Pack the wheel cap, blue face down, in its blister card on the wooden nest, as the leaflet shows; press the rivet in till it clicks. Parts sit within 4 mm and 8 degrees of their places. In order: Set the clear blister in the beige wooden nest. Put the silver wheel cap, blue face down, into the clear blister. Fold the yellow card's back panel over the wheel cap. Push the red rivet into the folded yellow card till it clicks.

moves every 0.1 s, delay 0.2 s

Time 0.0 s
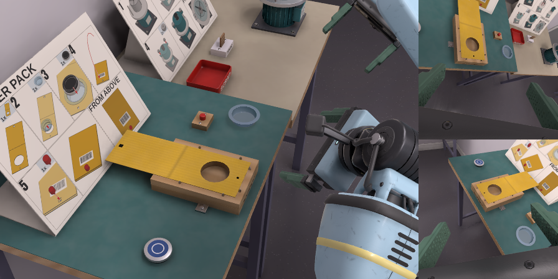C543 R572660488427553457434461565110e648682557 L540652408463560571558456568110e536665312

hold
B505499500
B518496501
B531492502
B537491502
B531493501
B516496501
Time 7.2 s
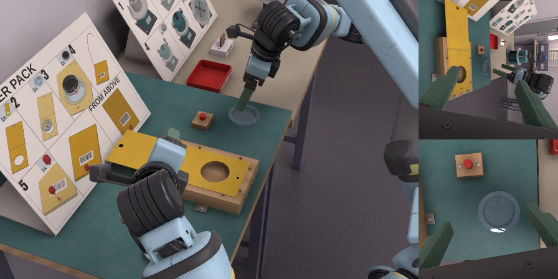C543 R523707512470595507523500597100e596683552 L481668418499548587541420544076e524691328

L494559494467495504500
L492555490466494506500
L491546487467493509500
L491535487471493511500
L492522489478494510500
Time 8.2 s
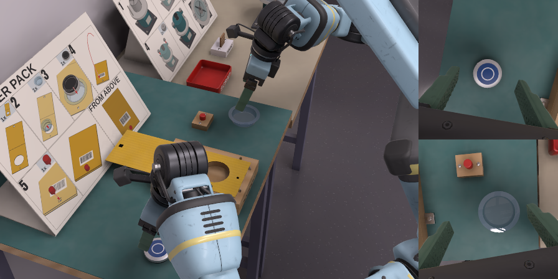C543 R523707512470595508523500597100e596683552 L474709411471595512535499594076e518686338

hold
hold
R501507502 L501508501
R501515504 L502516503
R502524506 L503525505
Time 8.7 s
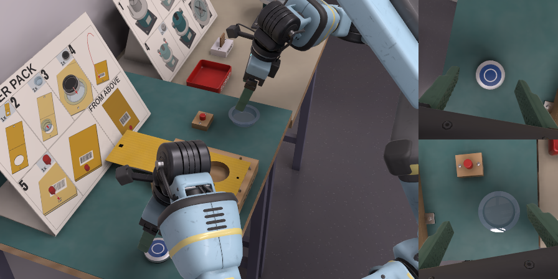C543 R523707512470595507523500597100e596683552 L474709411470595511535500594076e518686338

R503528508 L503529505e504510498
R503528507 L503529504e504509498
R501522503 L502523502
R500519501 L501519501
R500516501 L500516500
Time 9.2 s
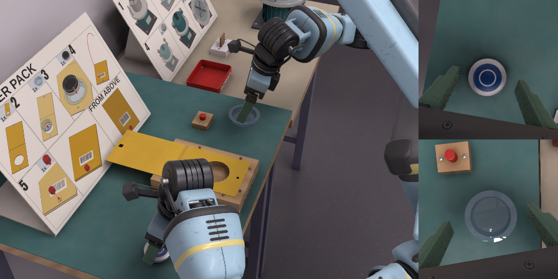C543 R524720515470595507523500597100e601688554 L475723413470595511535500594076e520691337

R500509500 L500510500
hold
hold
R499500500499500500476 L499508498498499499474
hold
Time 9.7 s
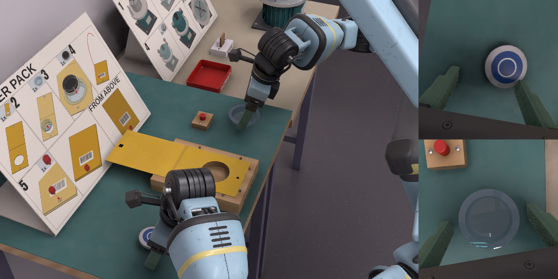C543 R524725515470595508523500597100e602691554 L476727413469594513535498594076e521693336

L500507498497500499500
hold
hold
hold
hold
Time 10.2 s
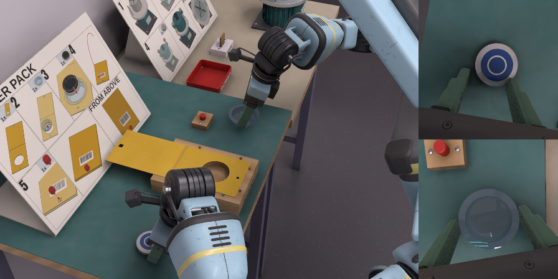C543 R524725515470595507523501597079e603691554 L476726414469594513535498594051e521693337

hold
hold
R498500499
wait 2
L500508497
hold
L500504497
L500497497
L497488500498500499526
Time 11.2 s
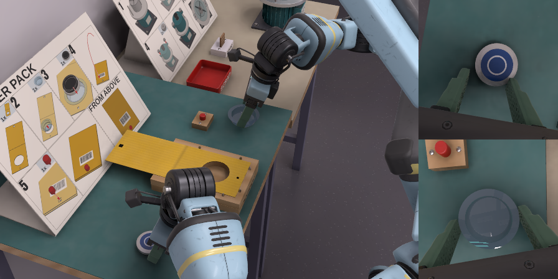C543 R524725515470595507523501597079e602691554 L476726414469594513535498594050e521693337

L493478505
L491477509499501501500
L490483510500501501500
L492492508
L495497503
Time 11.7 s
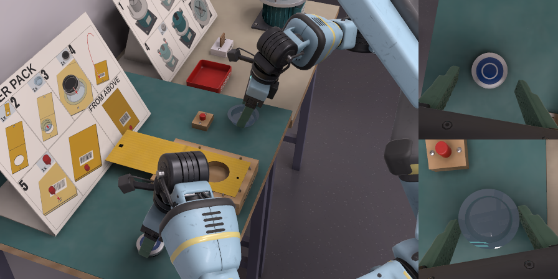C543 R523725515470595507523500597079e602691554 L472718416470595512536500593076e518689341

hold
L500500500
hold
L500504500
L501511499
L501517498
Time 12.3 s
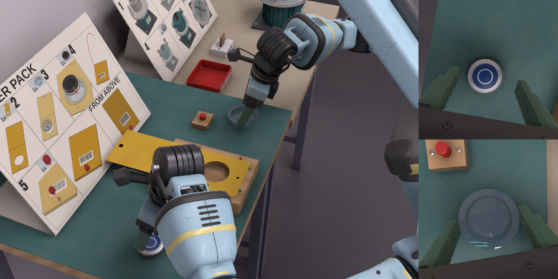C543 R523725515470595507523500597079e602691554 L471717417469594512536500593076e517689343

L501519498500501500500
L500518499
L500517499
L500512500
hold
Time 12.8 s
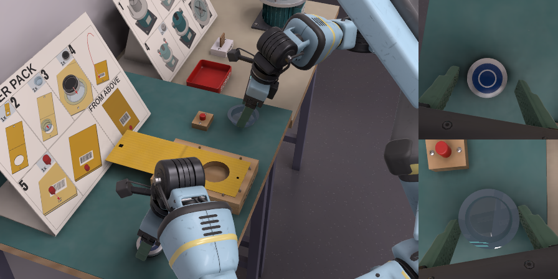C543 R523725515470595507523500597079e602691554 L471725416470594512536500593076e519692341

L500501500
L500500500500500500474
hold
hold
hold
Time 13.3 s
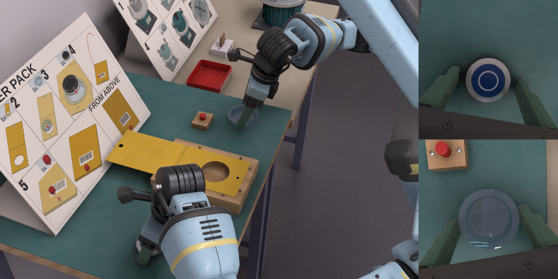C543 R523725515470595507523500597079e602691554 L471728416469594512536500593068e519694341

hold
L500500500500500500494
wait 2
R499492497500498500500 L500491500
R498482492501496500500 L500479500
R495469484501494500500 L500466500
R492464475500492500500 L500460500500501500500
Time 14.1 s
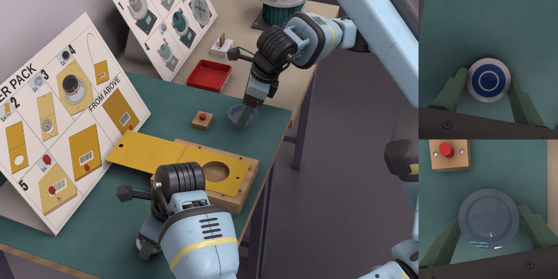C543 R523723514469595506521500598079e602690554 L471726416469594512536500593055e519693341

R487471464500491500500 L500464500
R484483454500491499500 L499473500
R482493448500490499500 L499486500
R482499447500490500500
R482502448499490501500
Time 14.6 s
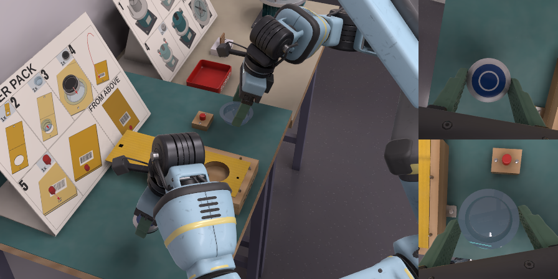C543 R517709496469595502506500600079e588685546 L471708416469594512537500593055e516686343

R482501448499490501500
R483501450500491500500
R485501454500492500500
R489500466500494501500
R493500479500496501500
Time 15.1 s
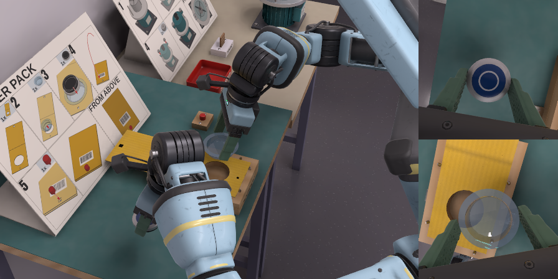C543 R506710466470595496487500599079e569683524 L471708416470594512537500593055e516685343

R496500491
hold
R500500500
hold
hold
hold
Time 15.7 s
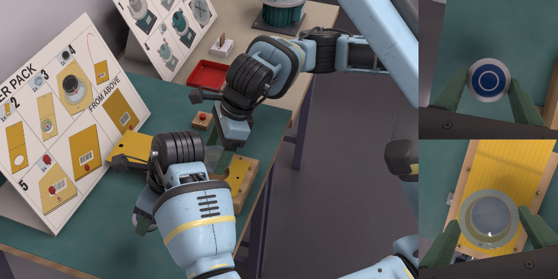C543 R504710461469595495483500599079e567682520 L471708416470594512537500593055e516685343

hold
R501500501
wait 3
R501507500
R501514500
R501516500
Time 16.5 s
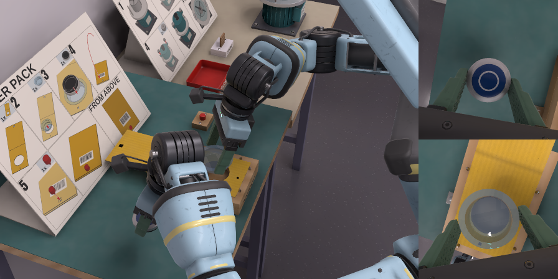C543 R504710461469595495484500599079e567683520 L471708416470594512537500593055e516685343

R501513500
R501513500
R500512500499500500509
R500507500
R500503500500500500500
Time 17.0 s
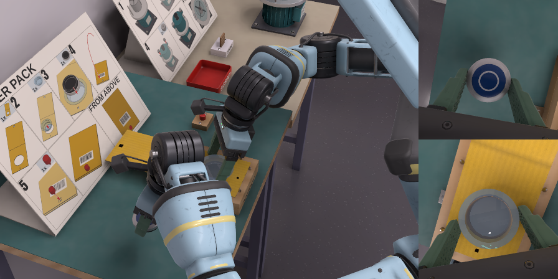C543 R505718461469595495484500599085e569687521 L471708416470594512537500593055e516685343

hold
hold
hold
R499492498495499503500 L505498504504499497500
R499484497490497506478 L509497509509498493500
R500480499486497507500 L512495513512498491500
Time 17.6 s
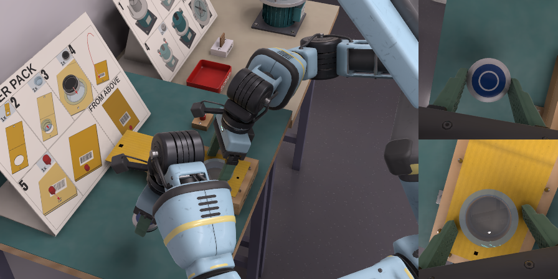C543 R505719461469595495484500599088e569688521 L471708416470594512537500593055e516685343

R501479500485496507500 L514494514513497490500
R503478502485496508500 L515494515514497490500
R505479504485496508500 L515494515515497489500
R506480506485497508500 L515493515515497489500
R507480507485497508500 L515493514514496489500
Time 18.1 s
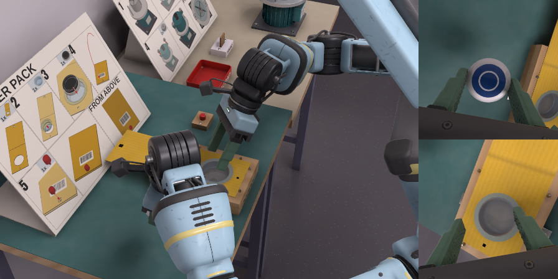C543 R505708461457585469475522594066e577692532 L479705424486593534530472591055e517689342

R507480506485496508500 L515493514514496490500
R507480507485496508500e522511517 L514493515515497490500
R507480507485496508500e523511517 L514493515515497489500
R508480507485496509500 L515492515515497489500
R508480507485497508500 L515492514514497489500
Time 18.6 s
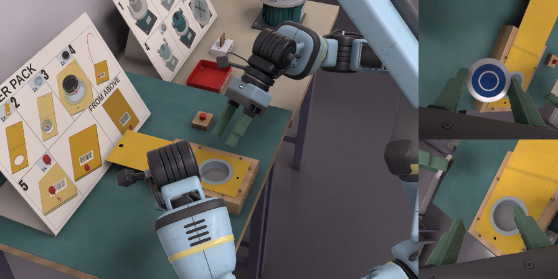C543 R509697464449566445464542583066e589698541 L487702431500582557516443581055e520695341

R508479507485497508500 L514492514514497490500e507512496
R507479508485496508500 L514491514515497490500
R508479508485496508500 L514491514515496489500
R508479508484496508500 L514492514515497489500
R508480508485497508500 L513491514515497490500
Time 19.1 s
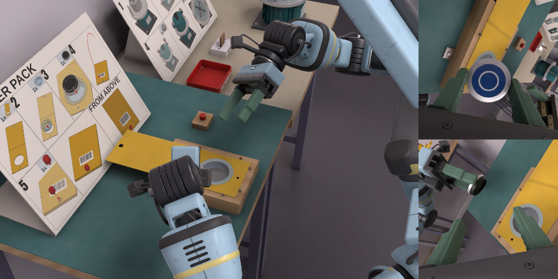C543 R513687467445542428452555569066e598704545 L494697438510565575500424565055e523701340

R507482508487497507500 L513491514515497489500
R506484507489497506500 L514491514514497489500
R503491504493498504500 L513491513514497489500
R501497501 L513490513515496490500
L513490513515496490500
